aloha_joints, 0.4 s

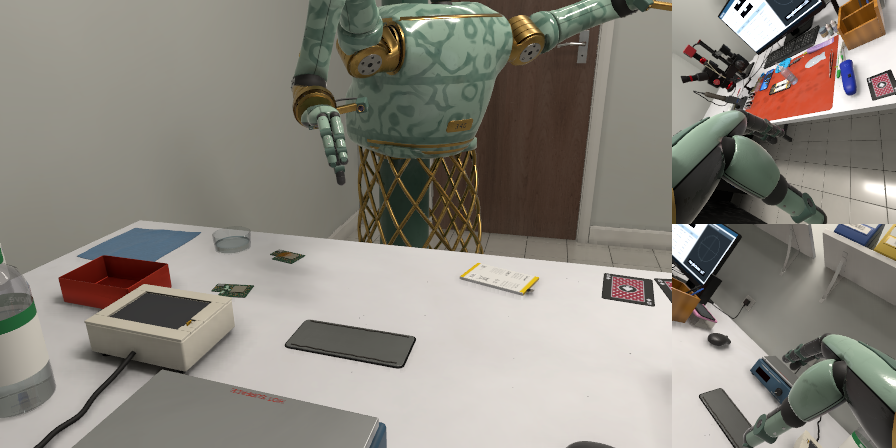R joints 141 19 -49 141 -39 80 25, 355 -363 183, 54 -3 -84, 78 -35 51, 80, tips 13 -7 104, 18 86 105, 3 86 105. L joints 143 68 53 108 89 67 -142, 425 276 259, 0 0 -100, -100 0 0, 81, tips 13 10 103, 18 -89 104, 3 -89 105. Torso joints 640. Camera 997 -639 350, -87 36 -33, 40 92 -5
[2.496, 1.195, 0.928, 1.892, 1.546, 1.175, -2.471, 1.00, 0.013, 0.010, 0.103, 0.018, -0.089, 0.104, 0.003, -0.089, 0.105, 2.461, 0.336, -0.858, 2.465, -0.680, 1.402, 0.428, 0.99, 0.013, -0.007, 0.104, 0.018, 0.086, 0.105, 0.003, 0.086, 0.105, 0.640]

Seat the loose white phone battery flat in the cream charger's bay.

[2.498, 1.197, 0.928, 1.895, 1.546, 1.177, -2.470, 1.00, 0.013, 0.010, 0.103, 0.018, -0.089, 0.104, 0.003, -0.089, 0.105, 2.279, 0.256, -0.253, 2.453, 0.053, 1.315, 0.347, 0.99, 0.013, -0.007, 0.105, 0.018, 0.086, 0.106, 0.003, 0.086, 0.105, 0.640]
